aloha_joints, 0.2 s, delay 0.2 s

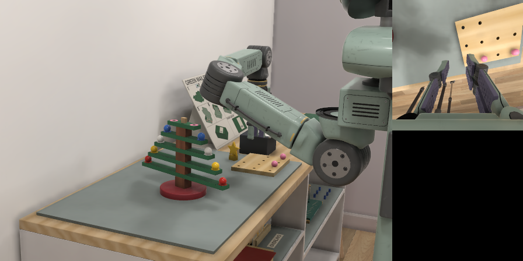R joints 5 112 88 86 68 94 -78, 575 -422 154, 0 1 -100, -25 -97 -1, 34. Torso joints 609. Base. Camera 26 1264 585, 40 -89 -24, -91 -41 2
[0.090, 1.962, 1.537, 1.497, 1.184, 1.639, -1.353, 0.28, 0.609, 0.000, 0.000, 0.000]

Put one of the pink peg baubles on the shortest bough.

[0.284, 1.893, 1.636, 1.422, 1.245, 1.564, -1.457, 0.28, 0.609, 0.000, 0.000, 0.000]
